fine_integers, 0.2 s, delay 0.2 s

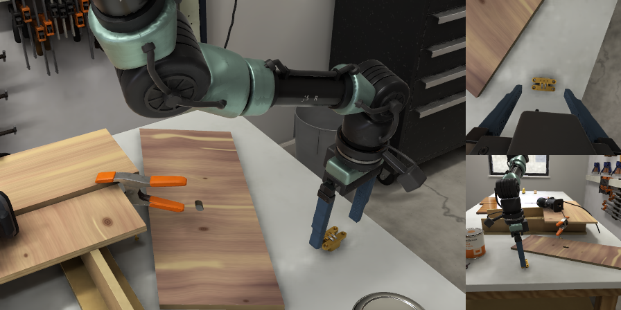R 454 72 724, -1 14 -99, 100 5 -1, 80. Camera -71 -347 1295, 51 65 -56, 78 -62 -1
45427,7160,72426,-20897,-22008,-1378,8000

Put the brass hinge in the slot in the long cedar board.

45423,7159,71242,-20907,-22009,-1515,8000
